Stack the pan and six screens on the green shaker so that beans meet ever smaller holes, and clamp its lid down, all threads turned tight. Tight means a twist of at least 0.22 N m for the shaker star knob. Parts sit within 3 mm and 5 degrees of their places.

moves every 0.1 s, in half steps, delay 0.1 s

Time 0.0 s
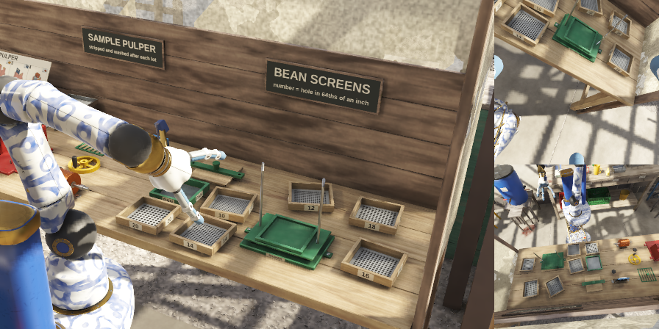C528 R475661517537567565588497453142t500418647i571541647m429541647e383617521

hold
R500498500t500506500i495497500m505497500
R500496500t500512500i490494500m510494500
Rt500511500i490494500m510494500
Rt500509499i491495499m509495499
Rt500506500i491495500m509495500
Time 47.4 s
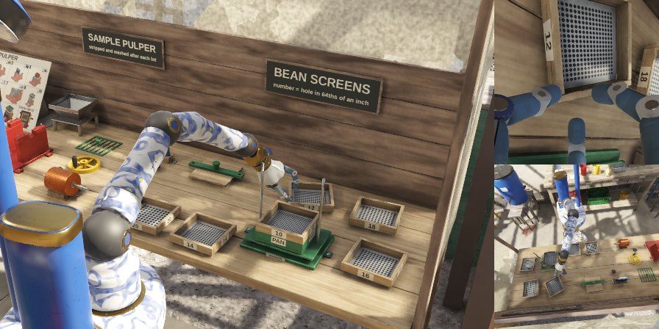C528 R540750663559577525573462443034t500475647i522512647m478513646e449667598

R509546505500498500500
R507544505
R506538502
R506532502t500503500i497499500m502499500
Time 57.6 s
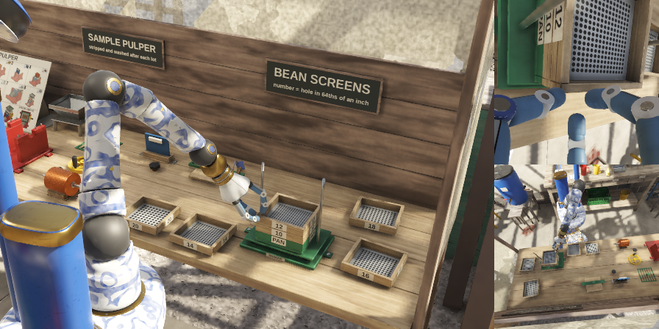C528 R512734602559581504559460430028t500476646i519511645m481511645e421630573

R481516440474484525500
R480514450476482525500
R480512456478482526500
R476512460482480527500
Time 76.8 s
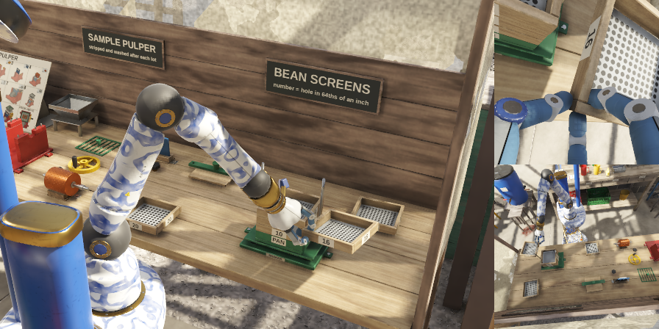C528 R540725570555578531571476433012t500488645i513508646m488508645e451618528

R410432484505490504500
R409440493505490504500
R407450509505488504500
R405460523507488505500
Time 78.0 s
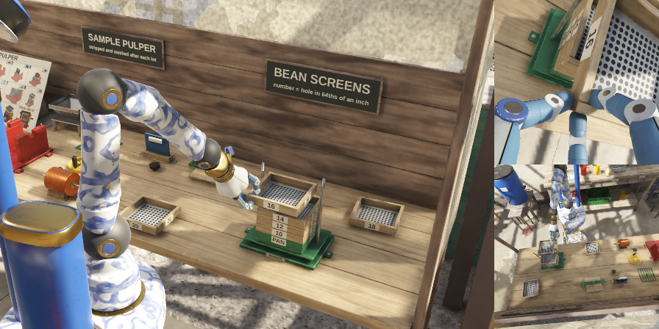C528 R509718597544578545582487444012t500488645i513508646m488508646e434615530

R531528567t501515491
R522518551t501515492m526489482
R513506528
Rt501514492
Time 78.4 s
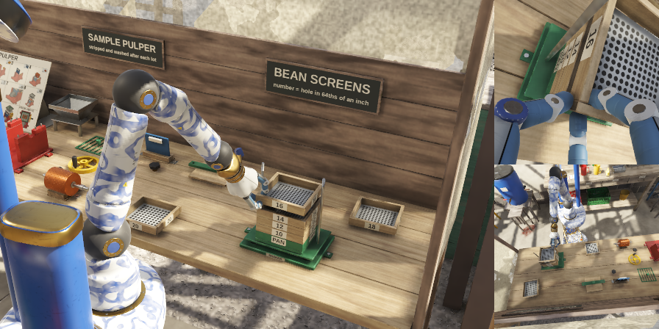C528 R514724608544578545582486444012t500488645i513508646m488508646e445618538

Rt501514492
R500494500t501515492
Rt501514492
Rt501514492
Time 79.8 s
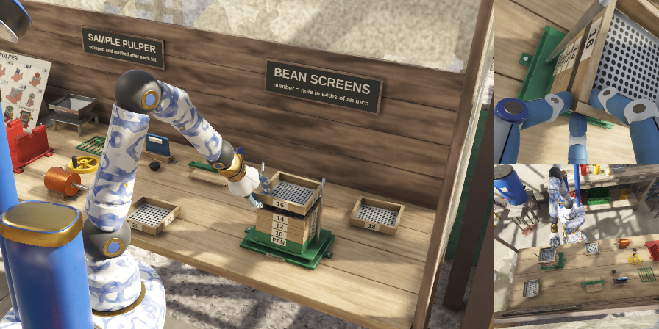C528 R514723608543578546582487444012t500488645i513508646m488508646e445618538

R501508503493498508500t502514493e481506540
R503508499t502514493
R502504501t502513493
R505504498t502514492i473486480
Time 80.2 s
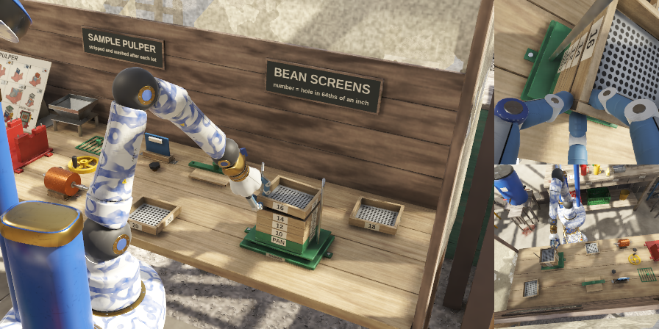C528 R514725608539581543583489446012t500488645i513508646m488509646e443619543

R508502503t502514492
R508500503t502514493
R503502503501500496500t502513493
R501506503503500492500t502513493
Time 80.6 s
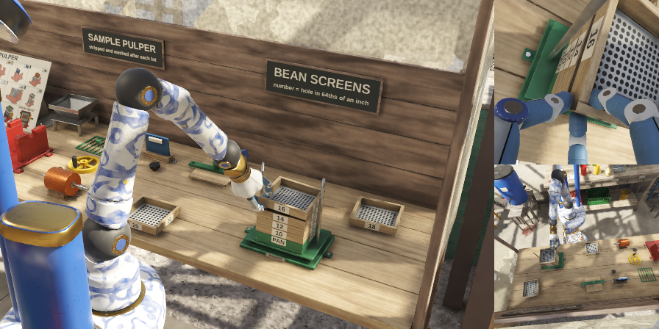C528 R515726608539581543583489445012t500488645i512509646m488508646e445619544

R498508499t502513493
R494504498501500496500t502513493
R492500499t502513493
Rt502513493
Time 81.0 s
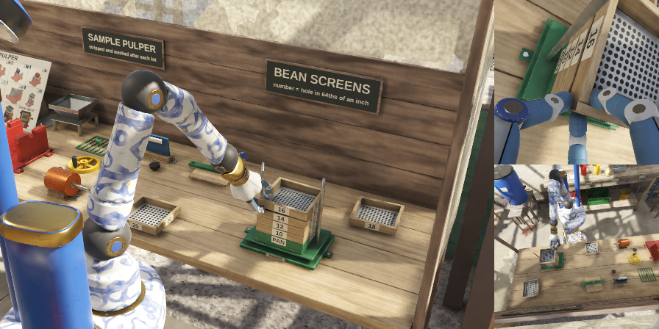C528 R515728608541580544583487445012t500488645i513508646m489509645e448619540

R497500501t501507497i485493492m514494493
Rt500501500i499500500m501500500
Rt500499500i501500500m499500500
Rt500498500i501500500m498501500
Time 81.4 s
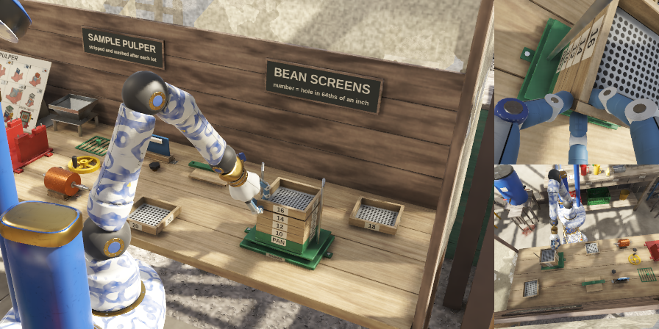C528 R514728608541580544583487445014t500487646i514510647m488509646e449619540

Rt500498500i501500499m498501500
Rt500497500i501500499m498501500
Rt500491500i506503499m492504500
Rt500491501i507503499m491504500
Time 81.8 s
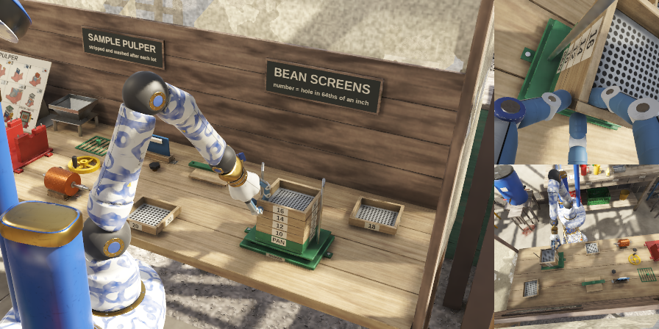C528 R514728608542580544583487445019t500484646i516511647m485510646e449619540

Rt500493501i507503500
Rt500496501i503501500m497501501
R502498501
R502494501i499499500m501499500
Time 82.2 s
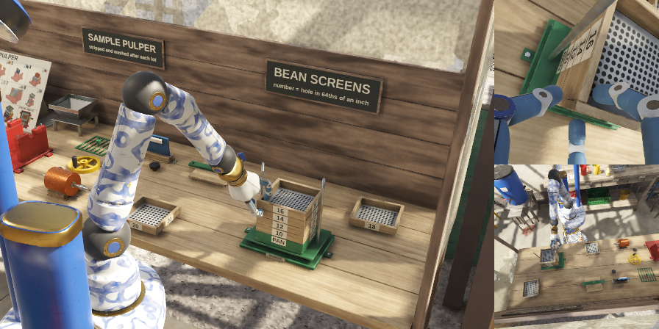C528 R514728608542580544583487445035t500476647i523513646m477514646e449619540

R502494501m501499500
hold
hold
hold
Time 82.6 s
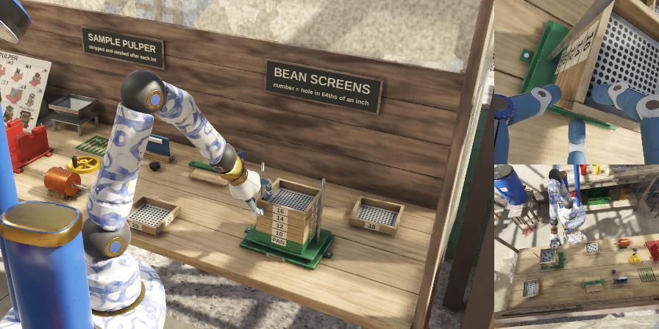C528 R515727608542579544583487445034t500475647i522513646m478513647e447619540

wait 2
R500502500
hold
R501502498
hold
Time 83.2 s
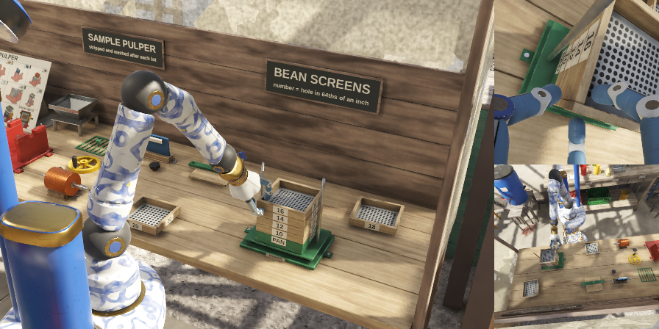C528 R515728608542580544583487445034t500475647i522513646m478513647e448619540

hold
R498480499
R497462497
R492452493
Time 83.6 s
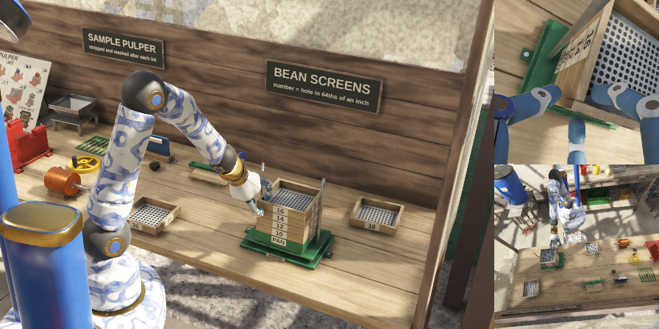C528 R515725608542579544583487445034t500475647i522513646m478513647e443618541

R490460480499502502500
R489470471
R490484480
hold
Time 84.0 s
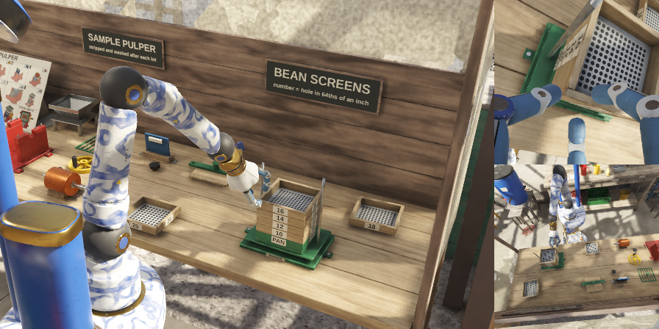C528 R512717604541580544582488445034t500475647i522513646m478513647e436616537

hold
hold
B500499500
B501494500
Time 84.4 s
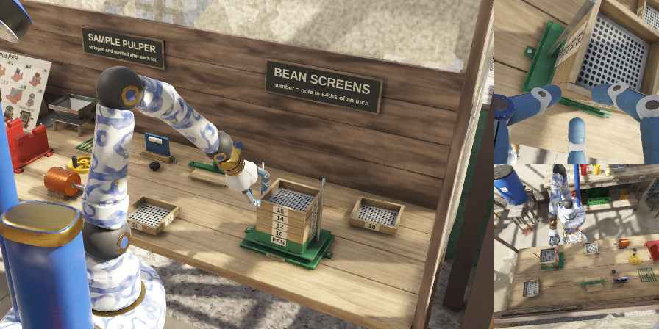C528 R512717604542580544582488445034t500475647i522513646m478513647e436616537

B501484500
B502474500
B503464500
R503500499 B504457500
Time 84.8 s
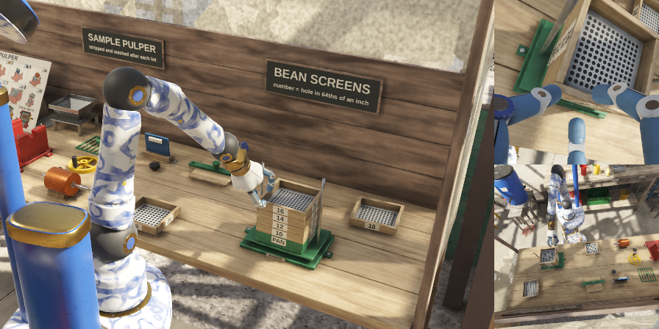C528 R520717602542580544582487445034t500475647i522513646m478513647e446616535

B504451500
B504446500
B505442500
B505442500
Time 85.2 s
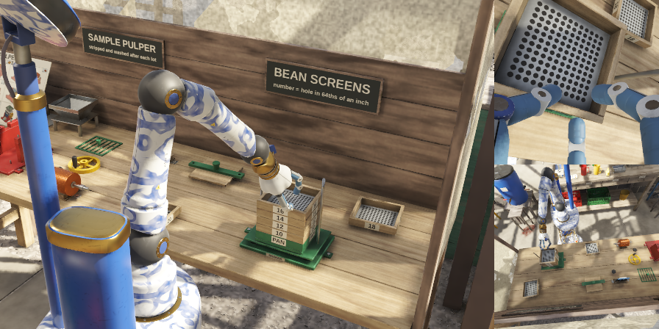C528 R541717599542580544582487445034t500475647i522513646m478513647e468616531

B505444500
B504446500
B504451500
B503458500
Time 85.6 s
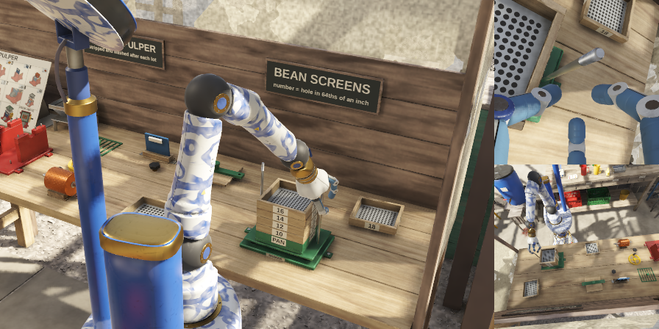C528 R561717595542580544582488445034t500475647i522513646m478513647e485616528

B503466500
B502474500
B501485500
hold
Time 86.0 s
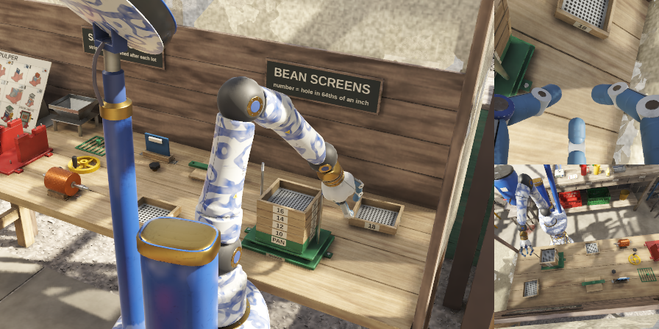C528 R577717592541580544582488445034t500475647i522513646m478513647e501616525

hold
hold
hold
R501470503498502499500
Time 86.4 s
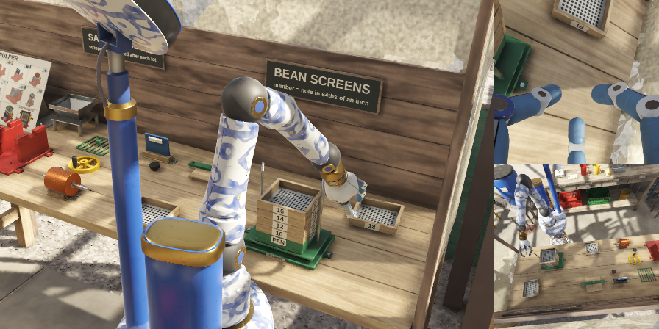C528 R577717592542580544582488445034t500475647i522513646m478513647e501616525

R500438511494506498500
R504418529493512495500
R511416551491516495500
R518436579489518494500
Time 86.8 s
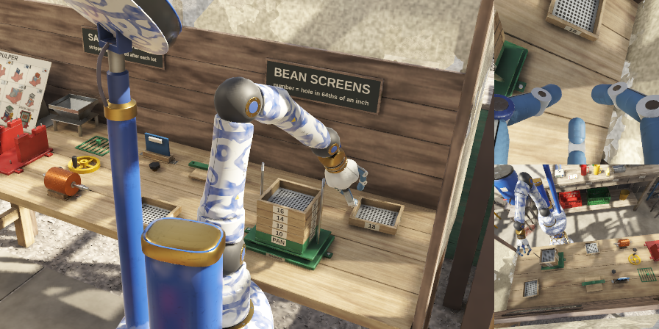C528 R578705596545580539579484441034t500475647i522513646m478513647e497615524

R522462599489516494500
R522502610489516494500
R521532607489516494500e495552637
R517562593491516497500
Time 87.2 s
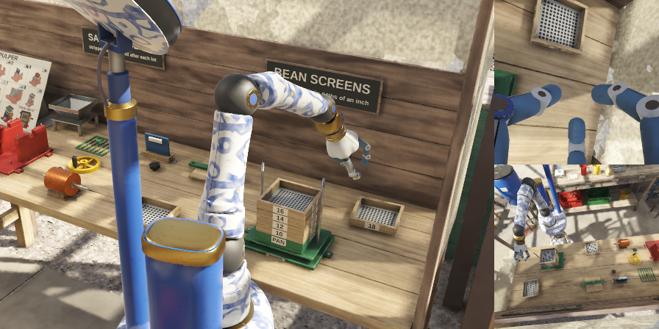C528 R582699616552581527571476434034t500475647i522513646m478513647e497622547

R514582579491514497500
R513598564492512497500
R511604553494512498500
R510610544494510498500
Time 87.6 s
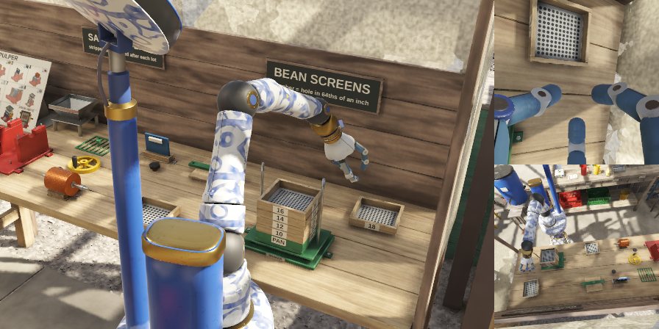C528 R585713631555582517565471430034t500475647i522513646m478513647e498633565

R508614537494510500500
R507612532494510500500
R507604528494510500500
R504586523496508501500
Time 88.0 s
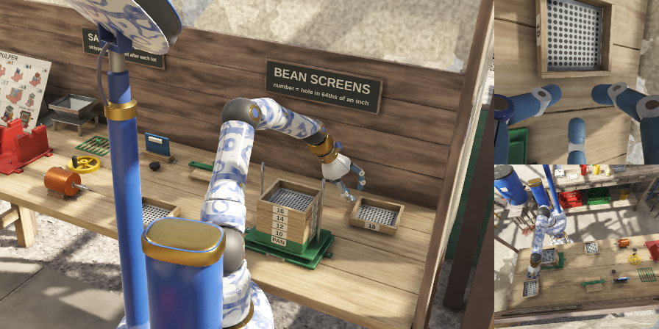C528 R587739640557582507558466426034t500475647i522513646m478513647e500655583

R503562516498504499500
R502532507498502499500
hold
hold
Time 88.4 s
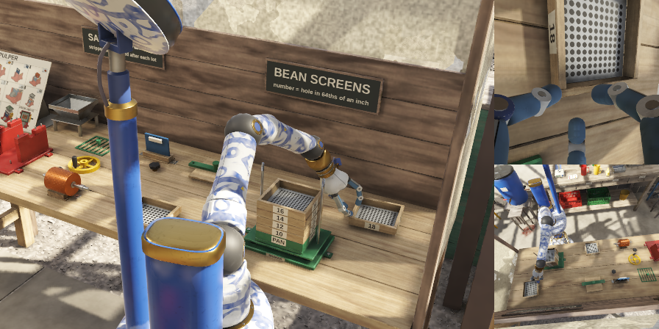C528 R587750643557582503555464425034t500475647i522513646m478513647e501663587

hold
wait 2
R502498501
hold
hold
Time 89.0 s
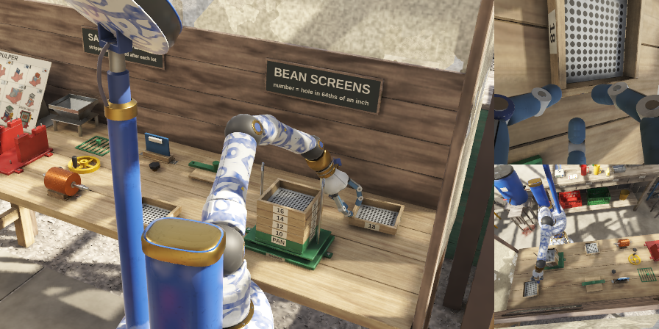C528 R588750643557582503556464425034t500475647i522513646m478513647e502663587

hold
R503516503502498501500
R506534506502496501500
R508544507
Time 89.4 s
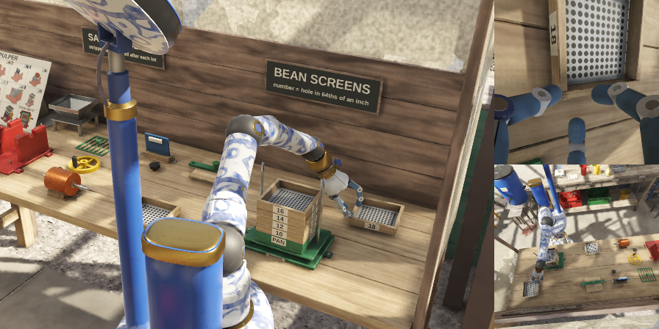C528 R588753643557582504557465426034t500475647i522513646m478513647e503665588

R507540505500498500500
R506536502
R506532502t500503500i498499500m502498500
R503524499t500505500i496498500m504497500
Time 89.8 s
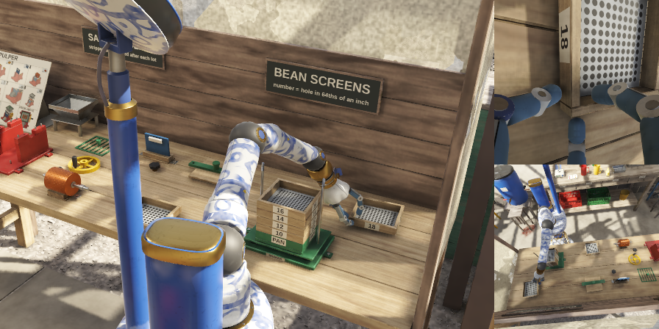C528 R590761644557582505557464426033t500475647i521512646m479512647e504670590

R499512497
R499504497t500503499i497498499m504498499
Rt500509496i489494495m512494494
Rt500513494i484491492m516491491
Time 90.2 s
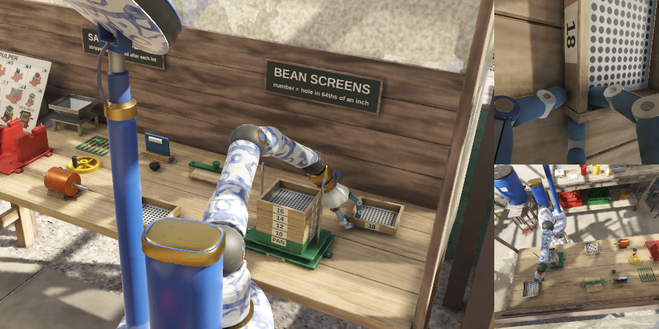C528 R590763644557582505557465426021t500481646i516509645m484509645e504671590

Rt500517492i480488488m520488488
R501496498t500511495i486492492m514491492
R501488498i487493493m513492493
R500478500i486493492
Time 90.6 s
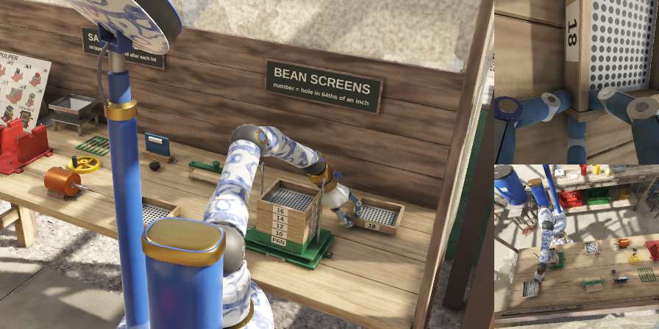C528 R590762644557582505558465426013t500485644i513507644m488507644e505670590

R500466500m513492492
R500456500501500498500i484493491m514491492
R500456500t500512494i481491488m516490490
R498460499t500514493i478490485m518489488
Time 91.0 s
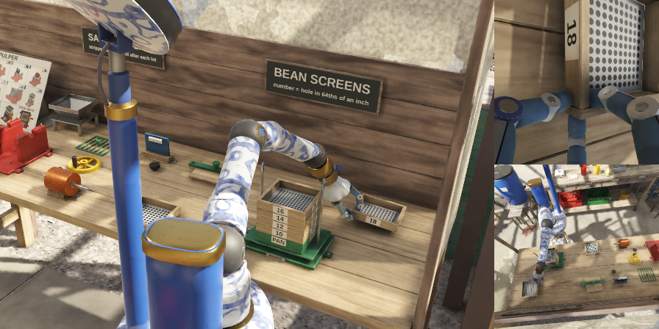C528 R590754644557582505557465426013t500486644i514507645m488507644e504666588

R498476499t500515492i477489484m519488487
R500490500t500514492
hold
hold
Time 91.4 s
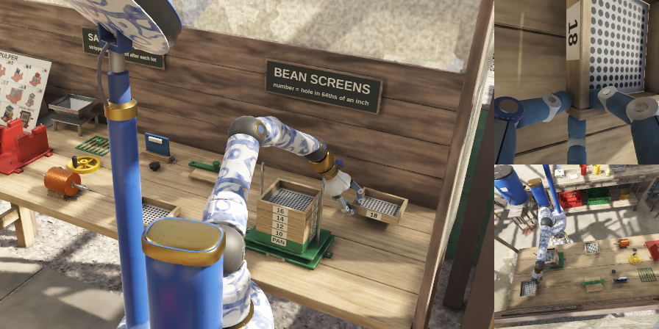C528 R590751644557582505557465426012t500486644i513507645m488507644e504664588

R489470494501500498500
R478438490
R469410487501500496500
R466398483
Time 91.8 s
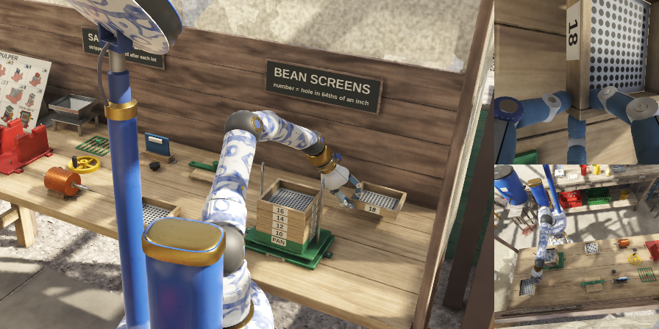C528 R586741642558582505557465426012t500486644i513507645m488507644e499656584

R464392483503502499500
R462390482503502499500t500513493i477490484m518489488
R456392480e467436450
R449396477501502496500
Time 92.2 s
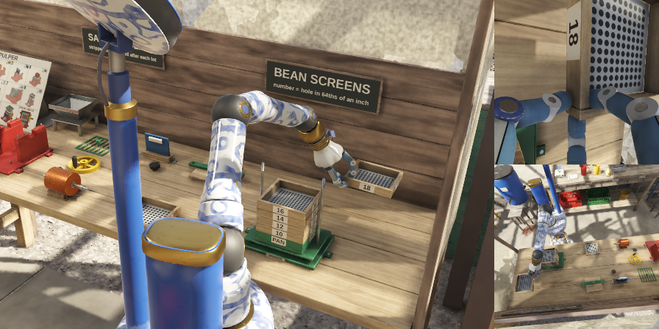C528 R578718638558581506557466425012t500486644i513507645m488507644e492642575

R441406470
R427416465
R416430461501502496500
R409446458
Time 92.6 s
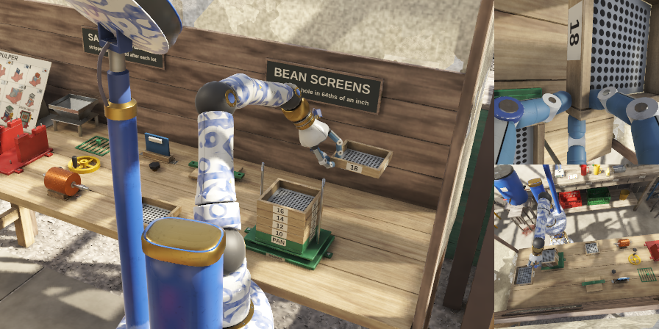C528 R563701632559580507555466424012t500486644i513507645m488507644e482631562

R402464454i476490483
R399476451499502497500
R395488449
R392496450501502496500
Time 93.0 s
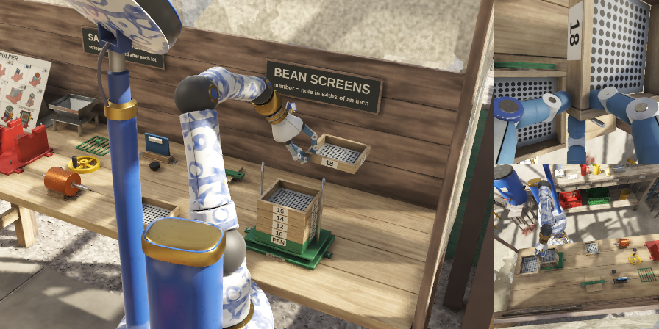C528 R542696622560580508555466423012t500486644i513507644m488507644e473623546

R392498450
R397500450
R407514456499504497500
R424530464
